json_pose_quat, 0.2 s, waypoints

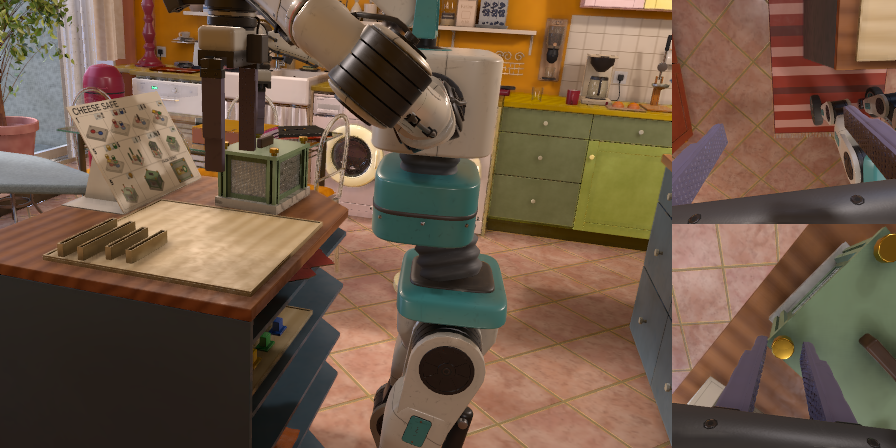R 533 -522 1042, 0 0 -100, -44 90 0, 37. L 310 369 1170, 0 0 -100, 0 -100 0, 128. Base. Camera 38 1182 1356, 14 -94 -32, -98 -16 5
{"right": {"position": [0.533, -0.522, 1.042], "rotation": [0.002, -0.224, 0.975, 0.000], "gripper": 0.037}, "left": {"position": [0.310, 0.369, 1.170], "rotation": [0.000, 1.000, 0.001, 0.000], "gripper": 0.128}, "base": [0.000, 0.000, 0.000]}

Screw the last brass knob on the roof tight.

{"right": {"position": [0.536, -0.511, 1.073], "rotation": [0.022, -0.237, 0.971, 0.009], "gripper": 0.077}, "left": {"position": [0.310, 0.370, 1.170]}}
